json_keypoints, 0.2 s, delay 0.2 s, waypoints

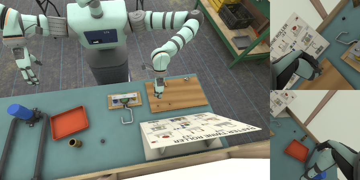R 449 -255 1096, 0 0 -100, 100 0 0, 81, tips 13 -10 103, 18 89 104, 3 90 105. L 535 261 914, 0 1 -100, -100 2 0, 7, tips 13 -28 104, 20 -46 105, 5 -50 106. Base. Camera 821 86 1545, -46 9 -88, 16 99 2
{"right": {"points": [449.3, -254.7, 1216.1, 398.7, -254.8, 1096.2, 499.3, -254.8, 1095.9], "thumb": [12.6, -10.3, 103.3], "index": [17.8, 89.0, 104.3], "middle": [3.4, 89.6, 105.3]}, "left": {"points": [534.8, 260.1, 1033.7, 521.6, 261.1, 913.6, 548.8, 260.5, 913.7], "thumb": [13.4, -27.8, 103.8], "index": [20.3, -45.6, 105.4], "middle": [5.0, -49.7, 105.6]}, "base": [0.0, 0.0, 0.000]}

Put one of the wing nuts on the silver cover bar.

{"right": {"points": [449.3, -254.8, 1215.9, 398.8, -254.9, 1096.0, 499.4, -254.8, 1095.8]}, "left": {"points": [512.4, 170.4, 1046.9, 502.9, 170.7, 926.8, 522.9, 169.7, 926.9], "thumb": [14.2, -42.4, 98.8], "index": [18.9, -38.7, 102.2], "middle": [4.5, -41.0, 101.5]}, "base": [0.2, 0.0, 0.000]}
